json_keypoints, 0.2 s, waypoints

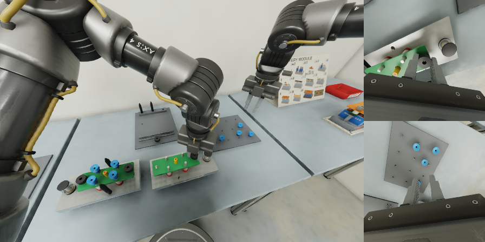R 550 -280 1044, 0 0 -100, -63 -78 0, 24. L 371 -40 961, 0 0 -100, -34 -94 0, 26. Base. Head 1 43. Camera 133 2 1352, 73 1 -68, 2 -100 0
{"right": {"points": [549.9, -279.9, 1163.8, 563.8, -263.1, 1043.8, 536.5, -297.0, 1043.8]}, "left": {"points": [371.3, -39.4, 1081.2, 363.4, -61.4, 961.3, 379.1, -17.7, 961.2]}, "base": [0.0, 0.0, 0.000], "head": [0.020, 0.751]}

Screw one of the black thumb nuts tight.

{"right": {"points": [550.1, -280.0, 1163.6, 563.9, -263.2, 1043.6, 536.7, -297.2, 1043.6]}, "left": {"points": [371.5, -38.5, 1081.1, 364.0, -45.4, 961.1, 378.8, -31.9, 961.1]}, "head": [0.017, 0.750]}
